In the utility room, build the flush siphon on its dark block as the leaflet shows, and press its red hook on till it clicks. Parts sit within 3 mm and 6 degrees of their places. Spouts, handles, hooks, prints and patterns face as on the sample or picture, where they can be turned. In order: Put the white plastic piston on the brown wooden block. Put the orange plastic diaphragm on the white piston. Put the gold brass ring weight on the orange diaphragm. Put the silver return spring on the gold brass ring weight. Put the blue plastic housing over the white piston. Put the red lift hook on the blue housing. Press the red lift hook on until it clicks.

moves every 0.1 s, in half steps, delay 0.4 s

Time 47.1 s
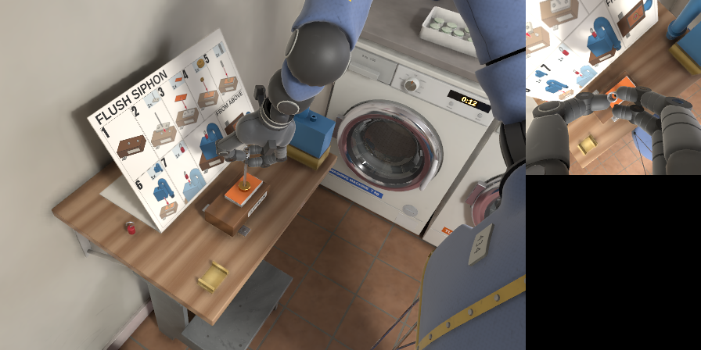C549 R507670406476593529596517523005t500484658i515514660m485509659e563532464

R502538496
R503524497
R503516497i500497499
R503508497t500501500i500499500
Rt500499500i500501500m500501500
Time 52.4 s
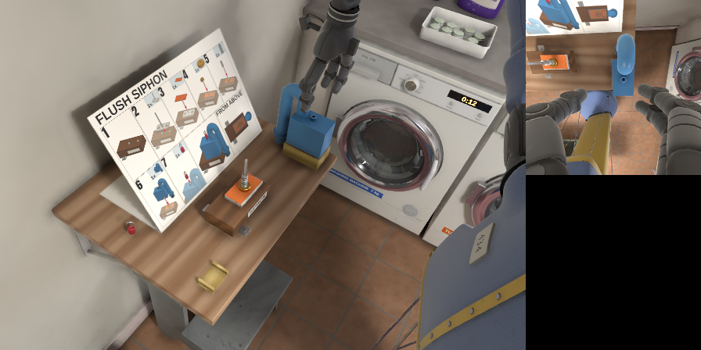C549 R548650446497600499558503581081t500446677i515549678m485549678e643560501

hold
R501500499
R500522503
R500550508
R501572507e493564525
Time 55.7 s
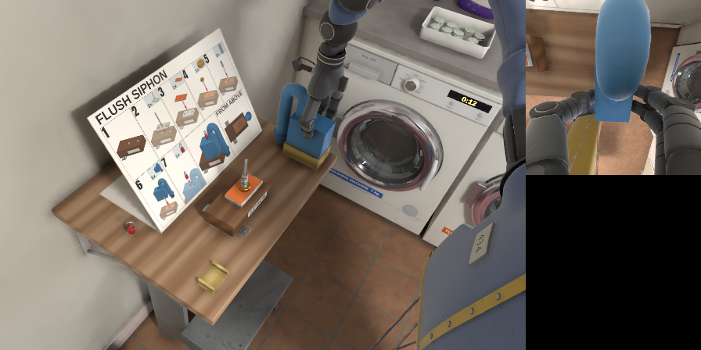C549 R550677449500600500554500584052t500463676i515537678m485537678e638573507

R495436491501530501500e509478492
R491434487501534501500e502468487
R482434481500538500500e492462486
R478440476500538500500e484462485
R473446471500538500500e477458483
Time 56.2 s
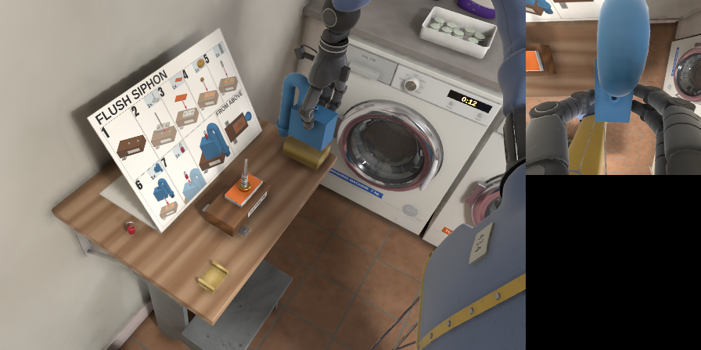C549 R549667448500600500566500576052t500462676i515537678m485537678e639569505

R469452466500538500500e470456482
R465458462500536500500e463456480
R461462457500536500500e458458479
R457468453500538500500e451460477
R453474449501538501500e444460475
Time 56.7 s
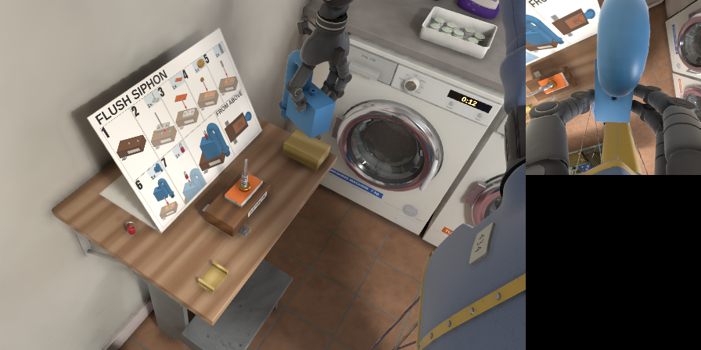C549 R542652442500600500588500548052t500462676i515537678m485537678e633556500

R450478446501536501500e440462474
R446478444500538500500e437464471
R444480443499538501500e439468469
R446480444500538503500e440472471
R450482446500538503500e442476469
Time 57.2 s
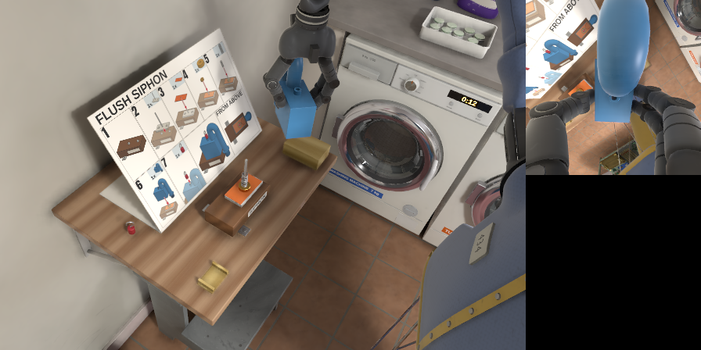C549 R530645430500600501599500515052t500462676i515537678m485537678e617542492

R451486447499536501500
R454494450500536500500
R458500454501538501500
R462510459501538501500
R469516466499536501500e458504487
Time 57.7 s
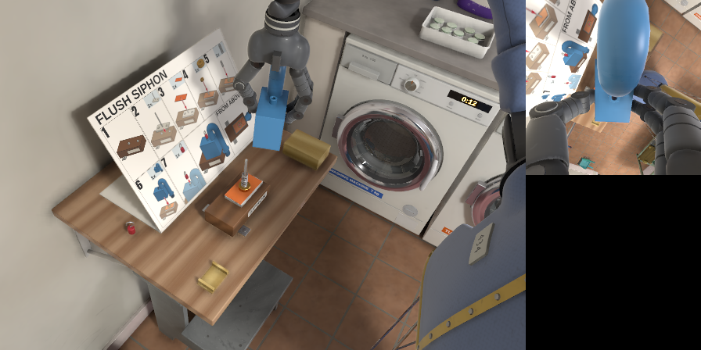C549 R516641415500600500598500480052t500462676i515537678m485537678e599533482

R481524477499530501500
R492524488501522501500
R500514494501512501500
R502502496
R502496496500500500500
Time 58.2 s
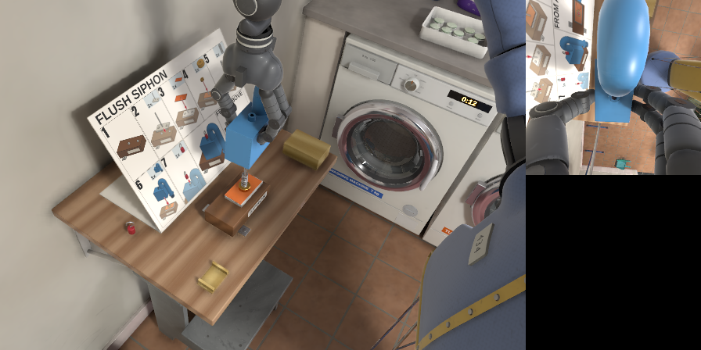C549 R506645406500600500586500449052t500462676i515537678m485537678e586532477

hold
R500500497
R501518499
R503538500
R503560500e478532512
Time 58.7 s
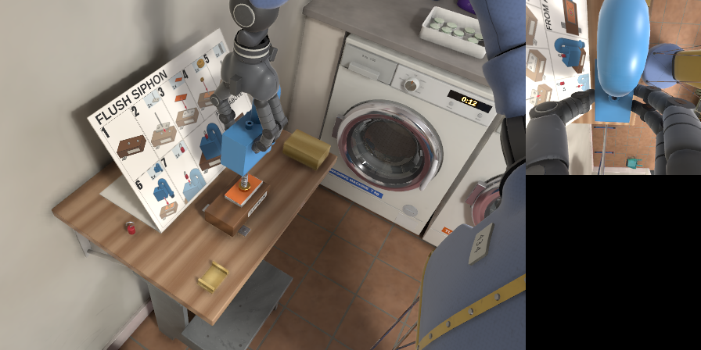C549 R506648405500600500583500444052t500462676i515537678m485537678e584533477

R501572499e473536512
R502570496e471538513
R503560497e475534512
R504546496e481528509
R504532496e486522508
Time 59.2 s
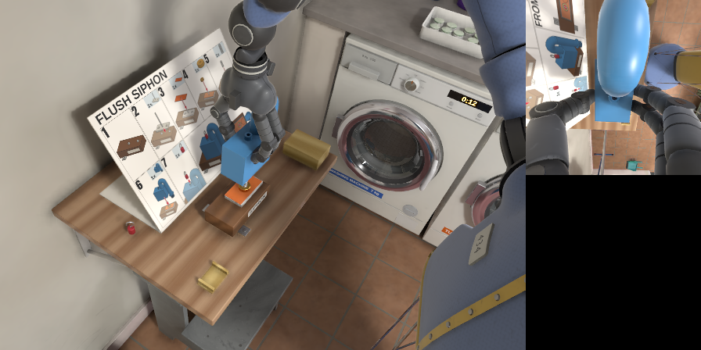C549 R505661406500600500583500444052t500462676i515537678m485537678e579539479

R502522496e490518507
R500522497e490518507
R500522497e490518507
R500518497e491514505
R503510497e496510504
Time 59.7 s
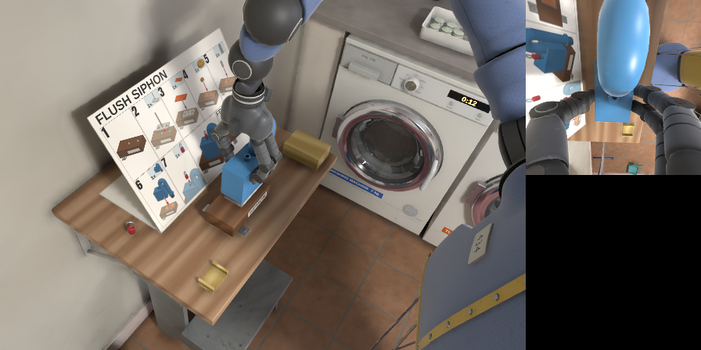C549 R506673406500600500583500445052t500462676i515537678m485537678e573545480

hold
hold
hold
R500500497t500512497i500490498m500490498
Rt500504499i500497499m500497499
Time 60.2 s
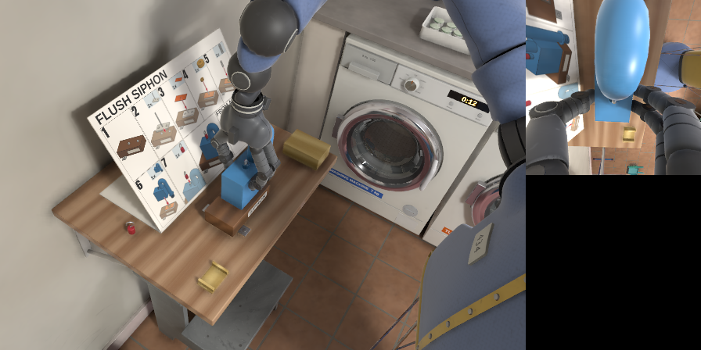C549 R506677406500600500583500445052t500462676i515537678m485537678e571547481

Rt500499500i500501500m500501500
Rt500498500i500502500m500502500
Rt500497500i500503500m500503500
Rt500496500i500504500m500504500
Rt500490500i500510500m500510500
Ri500508500m500508500
Rt500494500
hold
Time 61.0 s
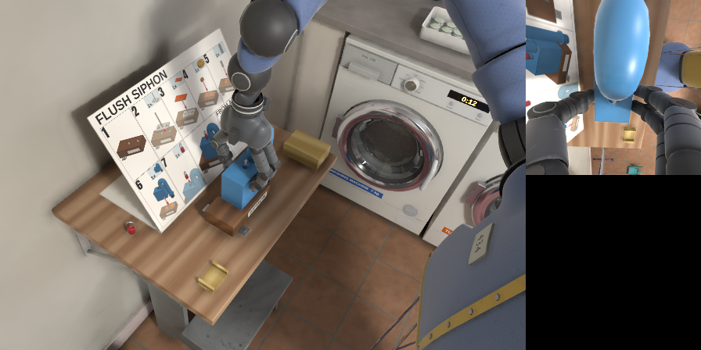C549 R506678406500600500583500445058t500459676i515540678m485540678e571547481

hold
hold
R497470494
R489446485
R465446462e479468465
R440460438503500500500e440468441
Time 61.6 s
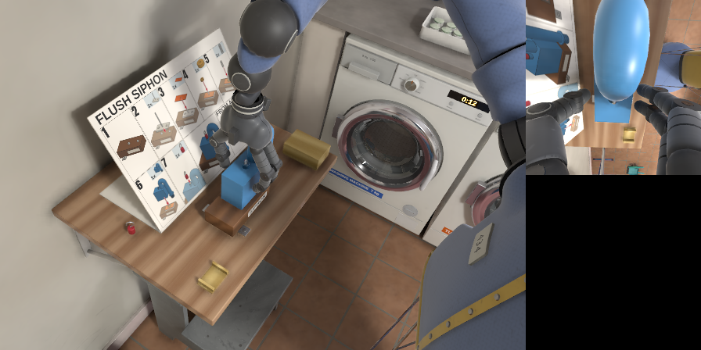C549 R506678406500600500583500444075t500450676i515548678m485548678e571547481

R422472425e421476429
R415482423503500500500t500504500i500496500m500496500e417486427
R412484434503500500500t500512500i500488500m500488500e425492430
R407482444t500512500e428496431
R403482456501500501500t500512500i500488500m500488500e435500435
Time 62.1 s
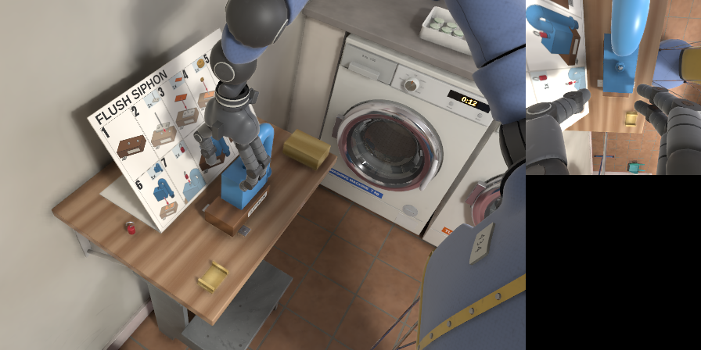C549 R494667394500600501583500444075t500450676i515548678m485548678e561539469

R398482469503500503500t500512500i500488500m500488500e439502437
R393484482t500512500i500488500m500489500e443506438
R393488490501500501500t500504500i500498500m500498500e444510440
R403510495504500502500t500506498i500496499m500496499
R418538497t500503500i500497500m500497500
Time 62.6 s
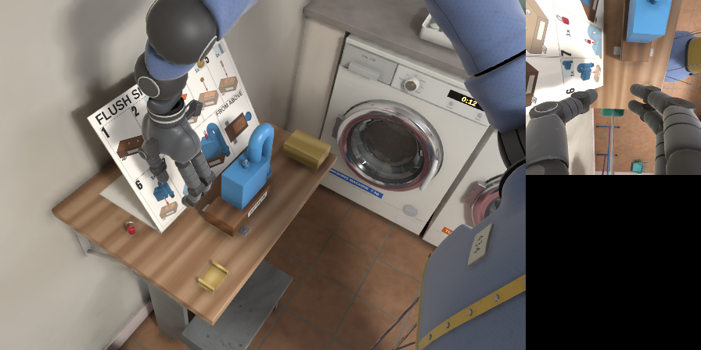C549 R468663381501600503583501444045t500465677i515533678m485533678e542537449

R455572498t500504500
R486594499i500496501m500497501e463560504
R503596500t500502500i500498500m500498500e470556509
R506580500t500509497i500493498m500493498
R503558497t500502500i500498500m500498500
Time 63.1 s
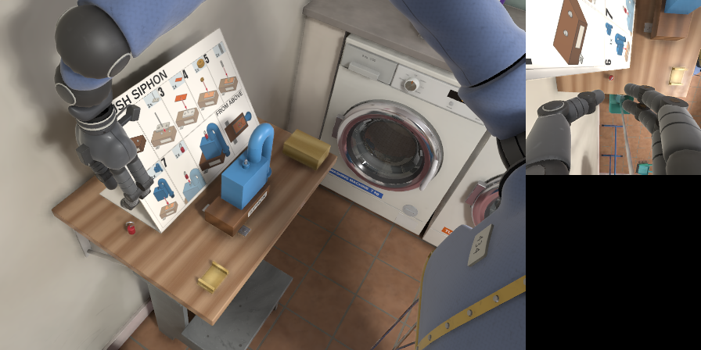C549 R445670379502600505583501444029t500475676i515525678m485526678e527544436

R503538497t500498501i500500501
R503516497
hold
Ri500501500
hold
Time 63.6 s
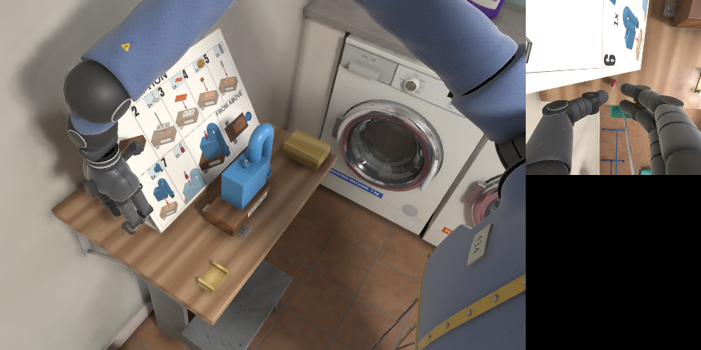C549 R445690380501600505583502444021t500479676i515522678m485522678e521555437

R500502497
R499520499
R499536499
R501542499
R501536499e487524498
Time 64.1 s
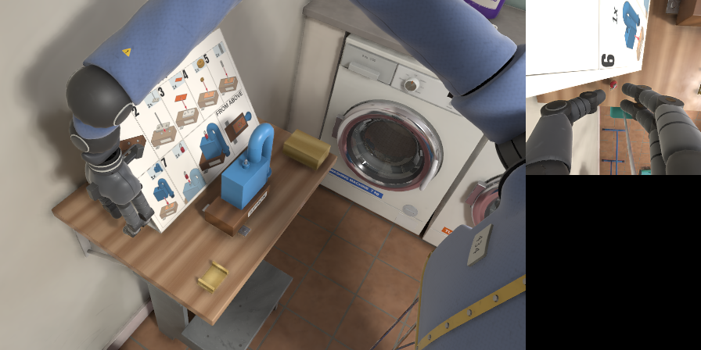C549 R445690380501600505583503444025t500476677i515523678m485523678e521555437

R501526499
R503518497
hold
hold
R500498497t500504500i500495500m500497501
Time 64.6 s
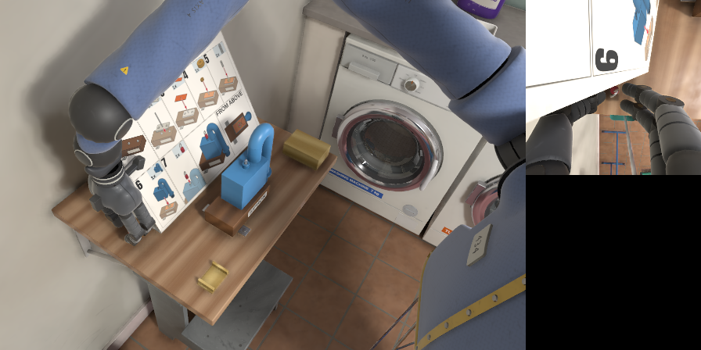C549 R444700380501600505583502444025t500476677i515523678m485523678e518561437

Rt500505500i500494500m500496500
Rt500505500m500495500
Rt500505500i500494500m500494500
Rt500505500i500494500m500495500
Rt500505500i500494500m500495500
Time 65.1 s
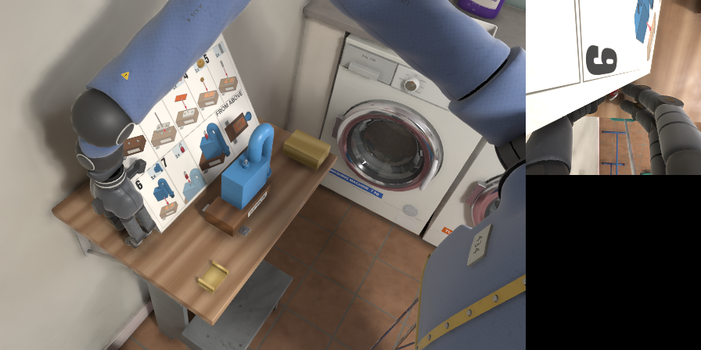C549 R445701380501600505583502445020t500478677i515520679m485521678e518562437

Rt500501500i500499499m500495500
Ri500499499m500495500
Rm500495500
Rm500495500
Rt500502499i500498499m500500499
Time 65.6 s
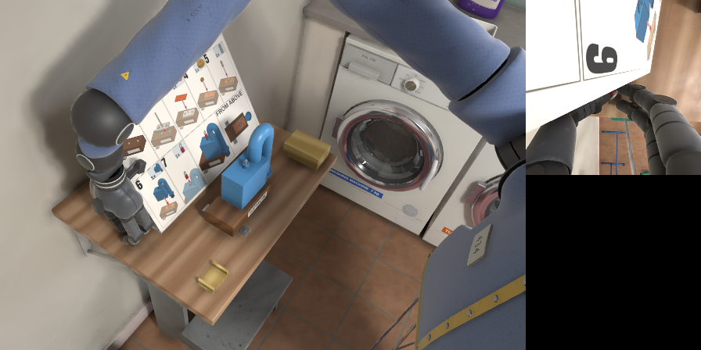C549 R444701380501600505583502444009t500483677i515515679m485514678e518562437

Rt500506498i500495498m500500499
Rm500499499
hold
Ri500495498
Ri500494498
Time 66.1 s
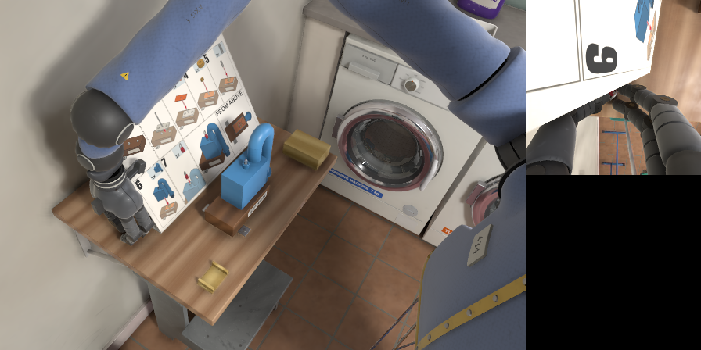C549 R444702380501600505583502444006t500484677i515515678m485510677e518562437

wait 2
R501488499
R503478497500498500500
R509464492500488500500
R518456481500478500500
R532456467500472500500
